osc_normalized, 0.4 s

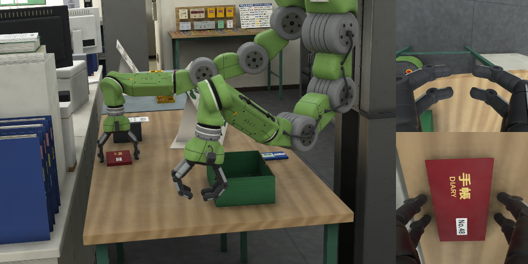R 676 -252 14, 0 0 -100, -100 -5 0, 104, tips 18 -60 147, 18 61 147, -18 61 147, -18 -60 147. L 484 419 101, 21 0 -98, 98 0 21, 24, tips 19 20 131, 18 -20 131, -18 -20 131, -18 20 131. Base. Camera 626 1691 605, -11 -96 -26, -99 13 -4

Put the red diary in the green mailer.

[0.000, 0.000, 0.000, 0.000, 0.000, 0.000, -0.32, 0.000, 0.018, 0.000, 0.000, -0.037, -0.001, 0.000, -0.035, -0.001, 0.000, 0.035, 0.000, 0.000, 0.000, 0.000, 0.000, 0.000, 0.000, 0.62, 0.000, 0.000, 0.000, 0.000, 0.000, 0.000, 0.000, 0.000, 0.000, 0.000, 0.000, 0.000, 0.000, 0.000, 0.000]
